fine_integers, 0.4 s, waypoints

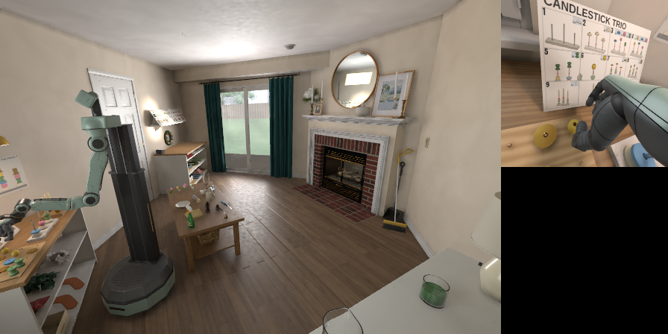R 478 -470 87, 32 -1 -95, -3 -100 0, 24, tips 22 26 128, 22 86 130, 8 52 89, -14 49 80. Base. Camera 1353 1292 853, -94 -16 -29, -15 99 -4
47777,-47028,8676,30962,-455,5075,2379,2244,2640,12834,2225,8646,13017,800,5213,8927,-1350,4862,7998,0,0,0

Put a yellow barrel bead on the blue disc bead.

49111,-46562,5770,30928,-400,5196,2364,2249,2565,12821,2250,8718,13035,801,5214,8937,-1349,4862,8007,2,3,0
